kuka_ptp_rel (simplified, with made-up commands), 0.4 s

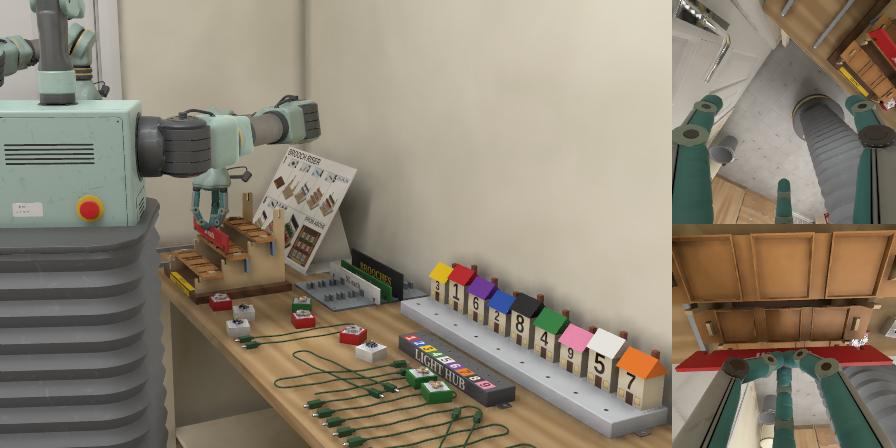R joints 93 42 -99 94 -116 99 31, 524 -240 146, -4 3 -100, -98 18 4, 0, tips 0 -7 145, 5 2 145, -10 6 146. L joints 111 7 -102 50 -108 118 -88, 614 70 340, 0 0 -100, 0 -100 0, 142, tips 0 82 147, 71 -41 147, -71 -41 147. Torso joints 444. Base. Camera -1576 -348 666, 97 -9 -24, -9 -100 1

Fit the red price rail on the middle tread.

R: PTP_REL {A1 -1.16, A2 0.27, A3 0.02, A4 0.80, A5 -1.01, A6 -1.32, A7 1.31}
R: GRIP(34.0)
